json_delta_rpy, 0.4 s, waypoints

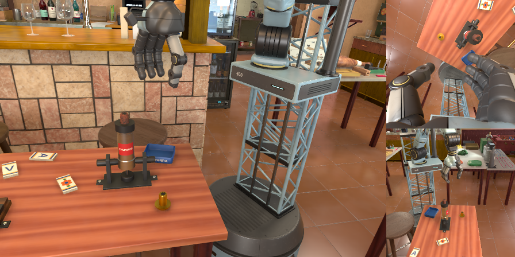R 686 147 375, 0 0 -100, 8 -100 0, 73, tips 0 -50 176, 30 47 178, 0 47 178, -30 47 178. Camera 1057 771 570, -55 -71 -43, -80 59 6

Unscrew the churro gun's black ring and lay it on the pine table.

{"arm": {"position": {"x": 45.0, "y": -57.4, "z": -29.9}, "rotation": {"roll": 0.1, "pitch": -0.1, "yaw": -37.5}, "grip": 0.50, "thumb": {"thumb_x": 0.0, "thumb_y": -1.0, "thumb_z": 0.0}, "index": {"index_x": 0.0, "index_y": 2.0, "index_z": 0.0}, "middle": {"middle_x": 0.0, "middle_y": 2.0, "middle_z": 0.0}, "ring": {"ring_x": 0.0, "ring_y": 2.0, "ring_z": 0.0}}}
